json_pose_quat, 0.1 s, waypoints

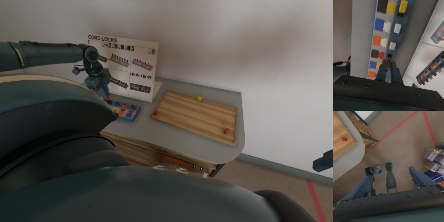R 343 -176 1032, 0 0 -100, 0 -100 0, 110. L 282 599 847, 0 -1 -100, 92 40 0, 13. Base. Head 40 48. Camera 90 50 1281, 52 43 -74, 64 -77 0
{"right": {"position": [0.343, -0.176, 1.032], "rotation": [0.000, -1.000, 0.000, 0.000], "gripper": 0.110}, "left": {"position": [0.282, 0.599, 0.847], "rotation": [0.003, 0.546, 0.838, -0.004], "gripper": 0.013}, "base": [0.000, 0.000, 0.000], "head": [0.690, 0.837]}

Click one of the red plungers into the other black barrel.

{"left": {"position": [0.285, 0.599, 0.839], "gripper": 0.000}, "head": [0.687, 0.836]}
